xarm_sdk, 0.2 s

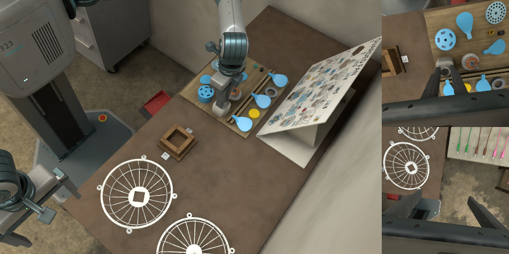R 508 -268 237, 0 0 -100, 0 -100 0, 128. L 565 343 76, 0 0 -100, 0 100 0, 27. Base. Camera 841 -210 952, -29 40 -87, 78 63 3
right.set_servo_cartesian([507.7, -268.1, 237.1, 179.9, 0.2, 0.0])
right.set_gripper_position(850)
left.set_servo_cartesian([565.3, 342.5, 76.4, 179.9, 0.0, -179.8])
left.set_gripper_position(179)
base.move(0.0, 0.0, 0.0)

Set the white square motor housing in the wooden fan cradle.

right.set_servo_cartesian([507.6, -268.1, 237.2, 179.9, 0.1, 0.0])
left.set_servo_cartesian([564.7, 337.4, 95.2, 179.9, 0.1, -179.8])
left.set_gripper_position(6)
base.move(0.1, 0.0, 0.0)
